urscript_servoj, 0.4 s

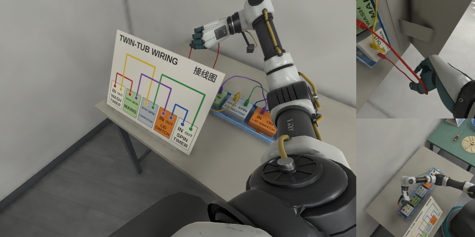R joints 42 59 76 104 -84 -130, 571 -479 207, 87 12 -48, -21 97 -13, 16, tips 13 24 125, 15 67 125, 6 43 74, -10 40 66, -22 39 59. Torso joints 315. Base. Camera 83 -49 557, 48 -36 -80, -56 -83 3
servoj([0.7329, 1.0241, 1.3212, 1.8077, -1.4743, -2.2603])
rq_move(213)
set_thumb([0.013, 0.024, 0.125])
set_index([0.015, 0.067, 0.125])
set_middle([0.006, 0.043, 0.074])
set_ring([-0.010, 0.040, 0.066])
set_little([-0.022, 0.039, 0.059])
set_torso([0.315])
set_base([0.000, 0.000, 0.0000])

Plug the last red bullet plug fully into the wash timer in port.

servoj([0.6660, 1.1330, 1.3525, 1.9266, -1.6081, -2.2447])
rq_move(218)
set_thumb([0.015, 0.027, 0.125])
set_little([-0.021, 0.039, 0.060])
set_base([0.000, 0.000, 0.0004])
